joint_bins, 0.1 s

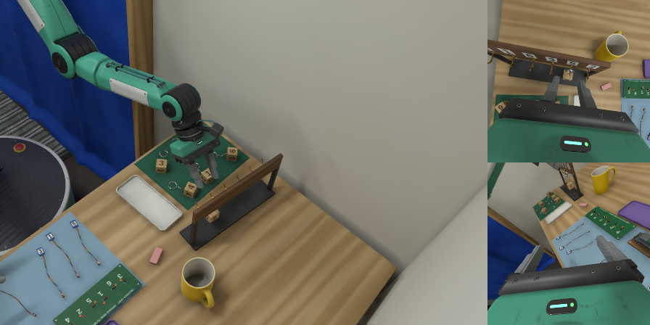R joints 17 14 17 92 70 -93 128, 616 -289 964, 37 81 -45, 82 -52 -24, 110. L joints 49 -8 3 58 -1 -74 168, 860 148 978, 54 -14 -83, -25 -97 0, 38. Torso joints 747. Camera 1202 -455 1963, -24 56 -79, 83 55 14

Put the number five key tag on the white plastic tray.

128 128 128 128 128 128 128 255 129 128 128 124 128 131 128 88 128
